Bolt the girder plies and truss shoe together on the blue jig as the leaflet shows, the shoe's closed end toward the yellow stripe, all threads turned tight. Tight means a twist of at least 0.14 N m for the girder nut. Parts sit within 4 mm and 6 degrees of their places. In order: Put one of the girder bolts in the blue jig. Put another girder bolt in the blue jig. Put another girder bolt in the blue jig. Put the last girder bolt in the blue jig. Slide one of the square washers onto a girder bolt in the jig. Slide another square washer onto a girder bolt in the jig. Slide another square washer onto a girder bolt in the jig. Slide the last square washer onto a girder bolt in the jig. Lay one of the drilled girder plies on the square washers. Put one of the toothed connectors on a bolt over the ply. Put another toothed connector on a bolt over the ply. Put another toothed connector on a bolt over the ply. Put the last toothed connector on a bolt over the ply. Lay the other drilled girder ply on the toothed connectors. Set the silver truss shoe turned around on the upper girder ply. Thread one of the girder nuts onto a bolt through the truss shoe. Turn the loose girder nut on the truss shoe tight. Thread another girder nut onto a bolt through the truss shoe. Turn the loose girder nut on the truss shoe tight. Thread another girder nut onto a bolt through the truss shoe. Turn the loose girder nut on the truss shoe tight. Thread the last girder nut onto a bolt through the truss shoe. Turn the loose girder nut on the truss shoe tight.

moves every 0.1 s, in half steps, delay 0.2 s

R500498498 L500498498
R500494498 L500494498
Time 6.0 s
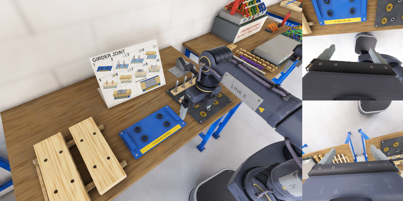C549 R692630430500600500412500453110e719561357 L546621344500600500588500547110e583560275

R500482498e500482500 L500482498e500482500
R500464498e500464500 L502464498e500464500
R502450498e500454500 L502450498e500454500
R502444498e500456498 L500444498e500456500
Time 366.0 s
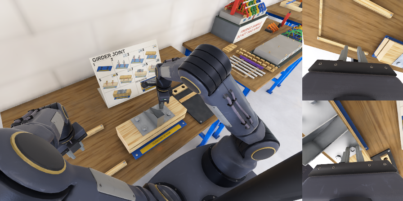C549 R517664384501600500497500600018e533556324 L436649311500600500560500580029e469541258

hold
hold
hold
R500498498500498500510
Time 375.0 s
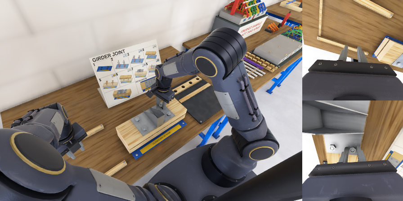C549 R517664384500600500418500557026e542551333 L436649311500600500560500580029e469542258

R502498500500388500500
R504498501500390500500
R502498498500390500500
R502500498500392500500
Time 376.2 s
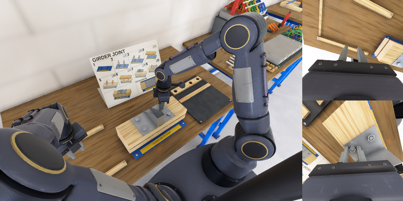C549 R517664384500600500524500403026e562548354 L436649311500600500560500580029e469542258

R502498500500390500500
R502498498500388500500e521510523
R502500498500390502500
R502500498500390502500
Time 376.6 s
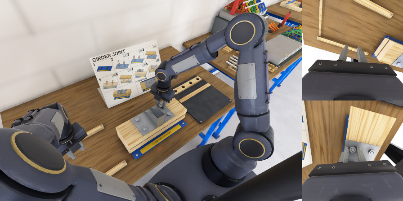C549 R517664384501600500587500450026e568550361 L436649311500600500560500580029e469542258

R502500498500388500500
R502498498500390500500
R502498498500390500500
R502500500500390500500
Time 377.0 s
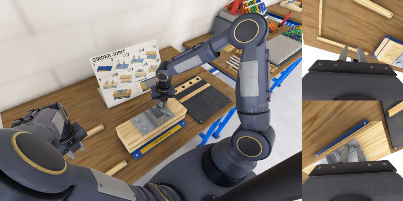C549 R517664384500600500596500528026e572552366 L436649311500600500560500580029e469542258

R502500498500398500500
R502498498500436500500
R502498498500476500500e500500500
hold
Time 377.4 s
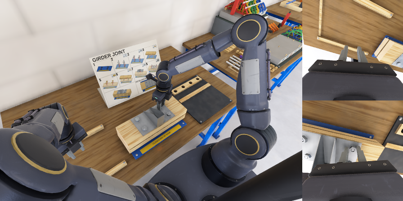C549 R517664384500600500551500586026e577556371 L436649311500600500560500580029e469542258

hold
R500498500500500502474
hold
hold
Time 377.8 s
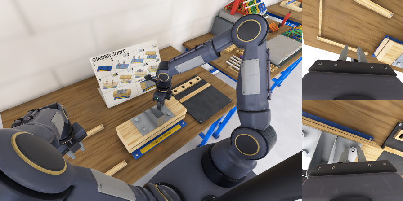C549 R517664384500600500547500588026e577556371 L436649311500600500560500580029e469542258

hold
hold
hold
R502500498500508500500
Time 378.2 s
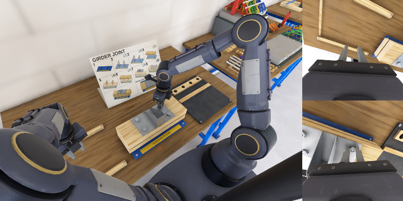C549 R517664384500600500547500588018e577556371 L436649311500600500560500580029e469542258

R502500498500544500500
R502500498500582500500
R503500496500604498500
R503500496500606498500
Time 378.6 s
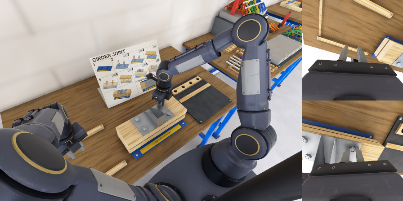C549 R517664384500600500564500577018e577555371 L436649311500600500560500580029e469542258

R503500496500608500500
R502500498500606500500
R500500498500606500500
R501500496500608500500
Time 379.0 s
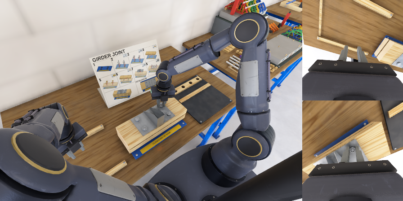C549 R517664384500600500599500510018e573552366 L436649311500600500560500580029e469542258

R501500496500606500500e472488471
R500500498498608500500
R500500498498606500500
R500500498500606500500
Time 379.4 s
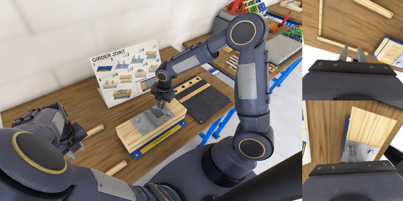C549 R517664384500600501578500437018e568550361 L436649311500600500560500580029e469542258

R500500498500604500500
R500500498500606500500
R500500498500608500500e468496469
R500500498500610500500
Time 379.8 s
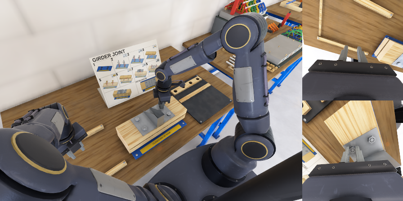C549 R517664384500600500513500401018e563548355 L436649311500600500560500580029e469542258

R500500498500608502500
R500500498500608502500
R500500498500608500500
R500500498500606500500
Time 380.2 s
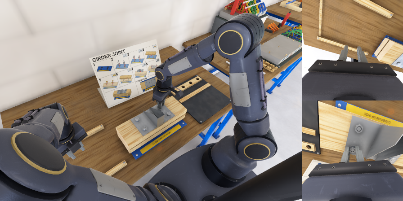C549 R518664384500600500439500421018e557547349 L436649311500600500560500580029e469542258

R500500498500606502500e465506466
R500500498500608502500
R500500498500608500500
R502500498500604500500
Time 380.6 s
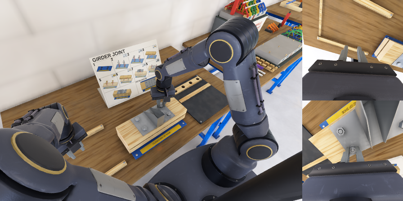C549 R517664384500600500401500486018e550548342 L436649311500600500560500580029e469542258

R502500500500598502500
R500500500500584500500
R500500498500574500500
R502500498500568500500
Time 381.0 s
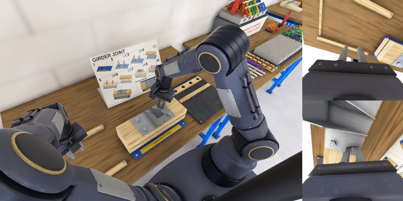C549 R517664384500600500417500555018e544550335 L436649311500600500560500580029e469542258

R502500498500560502500
R502500498500552500500
R502500498500532500500
hold
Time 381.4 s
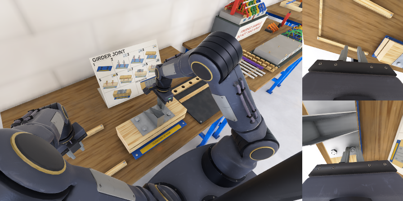C549 R517664384500600500449500586019e539552331 L436649311500600500560500580029e469542258

hold
R504500499500504500526
hold
hold
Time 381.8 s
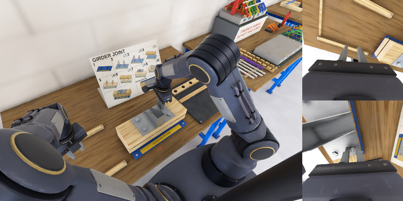C549 R517664384500600500456500590019e538553330 L436649311500600500560500580029e469542258

hold
hold
hold
R502496500
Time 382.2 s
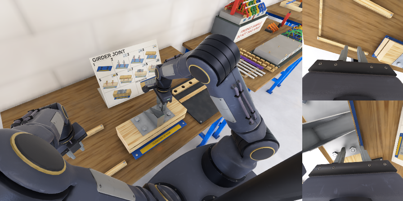C549 R517664384500600500458500591045e538553329 L436649311500600500560500580029e469542258

R502484500
R502464500e509490483
R502434498
R506408503500498500500
R533406521500488500500
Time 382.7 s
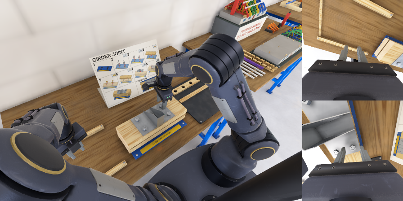C549 R517660384500600500458500591045e539552328 L436649311500600500560500580029e469542258

R566426543500476500500
R596454562500466500500
R607478569500460500500
R610490572500458500500
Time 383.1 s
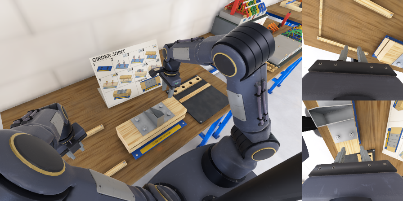C549 R526642390500600500448500585045e550544326 L436649310500600500560500580029e469542258

R610492572500458500500
R598496562500462498500e541500551
R577502551500468498500
R550506532500478500500
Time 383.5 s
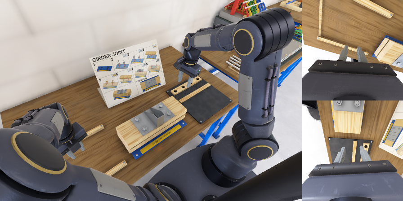C549 R548640405499600500425500566045e563541338 L436649311500600500560500580029e469542258

R530508517502486500500
R513506506502492500500
hold
R502500500
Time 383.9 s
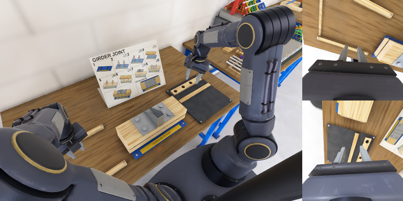C549 R558642411500600500416500554045e568542345 L436649311500600500560500580029e469542258

hold
hold
hold
hold
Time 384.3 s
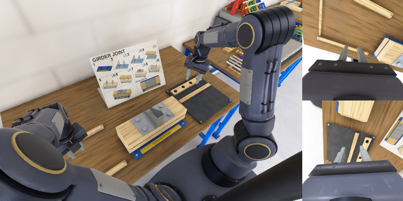C549 R558642412500600500415500553045e568542346 L436649311500600500560500580029e469542258

hold
hold
hold
hold
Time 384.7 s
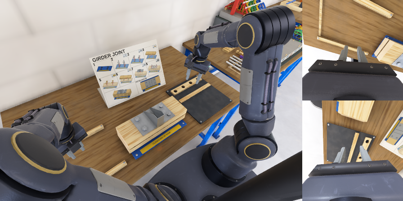C549 R558642411500600500416500554045e568542346 L436649311500600500560500580029e469542258

done
